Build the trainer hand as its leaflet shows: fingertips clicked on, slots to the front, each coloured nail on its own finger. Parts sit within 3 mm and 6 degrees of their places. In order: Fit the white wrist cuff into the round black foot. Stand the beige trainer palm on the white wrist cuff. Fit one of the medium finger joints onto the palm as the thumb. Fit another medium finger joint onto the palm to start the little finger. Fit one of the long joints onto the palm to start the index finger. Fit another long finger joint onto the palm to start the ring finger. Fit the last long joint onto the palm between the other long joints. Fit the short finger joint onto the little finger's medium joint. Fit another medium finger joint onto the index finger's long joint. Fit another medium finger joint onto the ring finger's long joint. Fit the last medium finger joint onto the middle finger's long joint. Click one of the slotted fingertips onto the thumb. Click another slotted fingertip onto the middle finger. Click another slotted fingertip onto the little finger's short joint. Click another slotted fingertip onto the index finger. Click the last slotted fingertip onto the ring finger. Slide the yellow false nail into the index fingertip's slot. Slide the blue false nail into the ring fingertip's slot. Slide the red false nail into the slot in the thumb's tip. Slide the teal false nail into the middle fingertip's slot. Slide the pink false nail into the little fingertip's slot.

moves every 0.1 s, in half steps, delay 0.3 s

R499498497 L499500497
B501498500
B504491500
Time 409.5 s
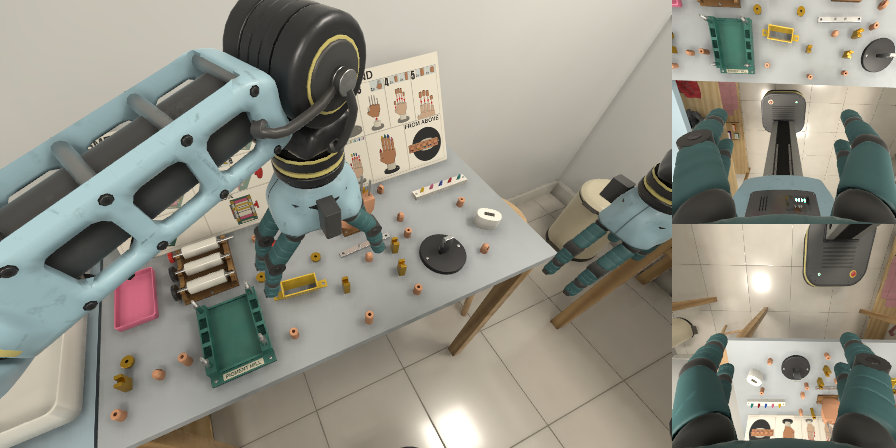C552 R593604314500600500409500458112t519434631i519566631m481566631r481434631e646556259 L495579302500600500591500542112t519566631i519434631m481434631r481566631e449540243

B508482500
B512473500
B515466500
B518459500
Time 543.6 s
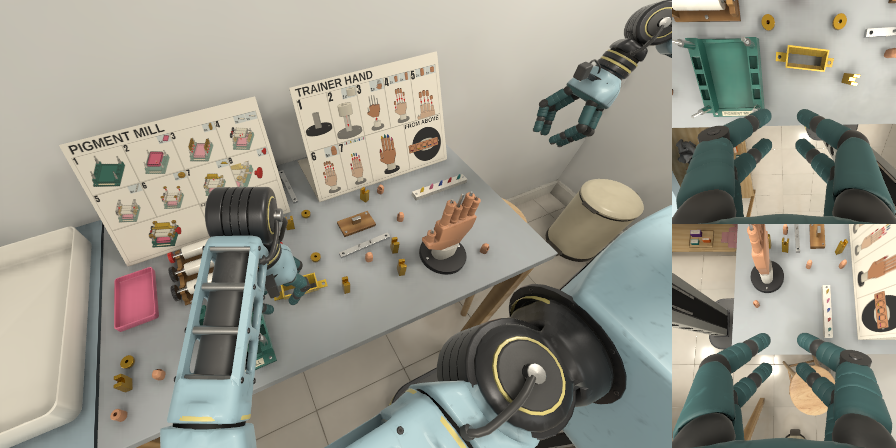C552 R612610396454587480460500591026t518479631i519521631m481521631r481479631e698583365 L471627311500600504591499542025t519521631i519479631m481479631r481521631e480587235

L371534426514438517500
L371534426513438520500
L371534426511436524500e516510482
L372534428511436527500
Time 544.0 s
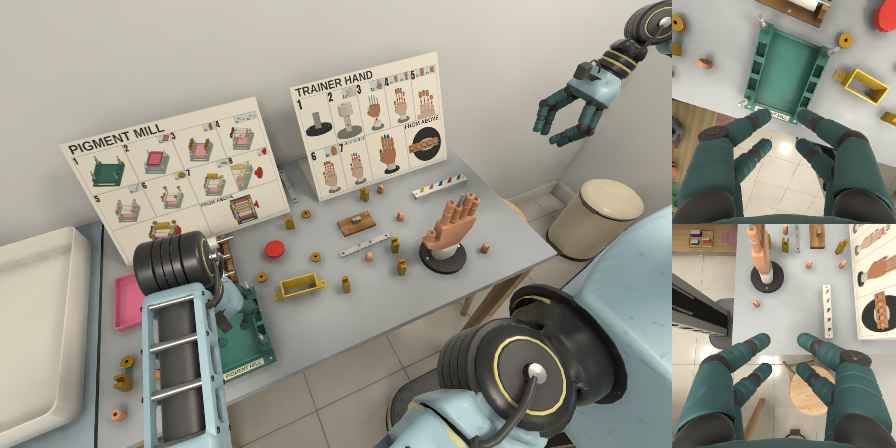C552 R612609396454587480460500591026t518479631i519521631m481521631r481479631e698582365 L450633300493599508571499571025t519521631i519479631m481479631r481521631e486589227

L372534428511436530500
L373536429509436534500
L375536428506438536500e493498508
L377536431504438538500e485498517
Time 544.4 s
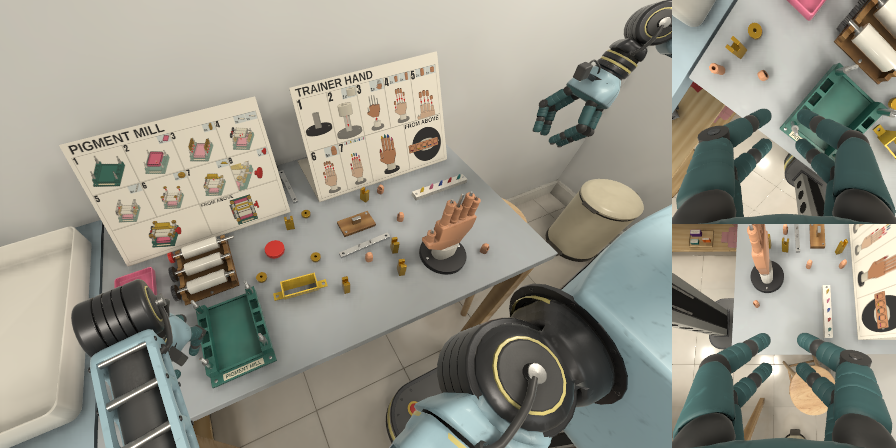C552 R612610396454587480460500591026t518479631i519521631m481521631r481479631e698582365 L428638289480597510542499591025t519521631i519479631m481479631r481521631e488590225

L388538438502444534500e478502527
L405542447501452530500
L436542464499468521500
L464538477498482514500
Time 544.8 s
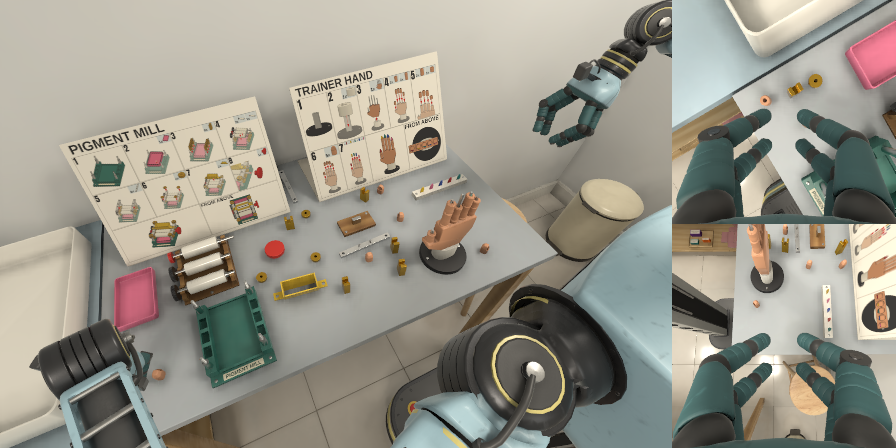C552 R612610396454587480460500591026t518479631i519521631m481521631r481479631e698583365 L408644278461592503508500600025t519521631i519479631m481479631r481521631e487590226

L486526488
hold
hold
hold
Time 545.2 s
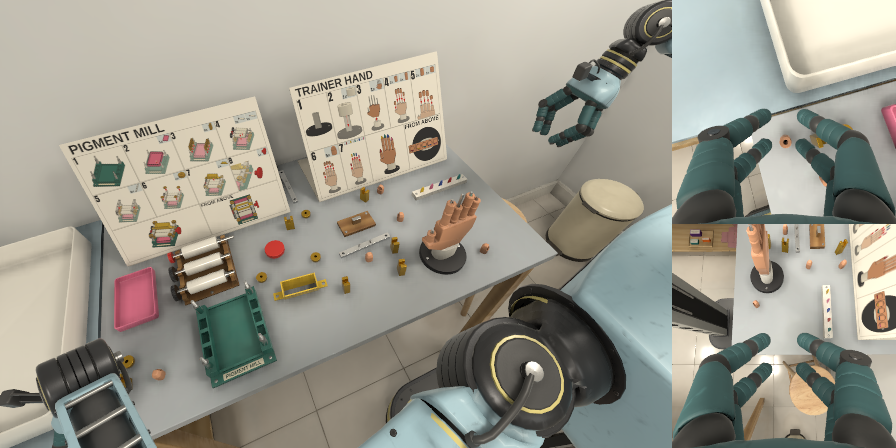C552 R612610396454587480460500591026t518479631i519521631m481521631r481479631e698582365 L395651271451587494487500599025t519521631i519479631m481479631r481521631e483590230

hold
hold
hold
L503498500
